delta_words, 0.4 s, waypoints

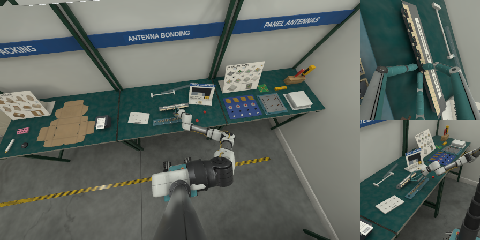R -45 1129 641, -36 65 67, 61 -38 70, 15, tips 0 -14 199, 12 7 200, -12 7 199. Base. Camera 1160, 0 91 41, 100 0 0

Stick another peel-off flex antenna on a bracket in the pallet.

R left 1 up 1 tipnear 13 tipright 7 open 1t500500500i500500500m500500500 B500500500
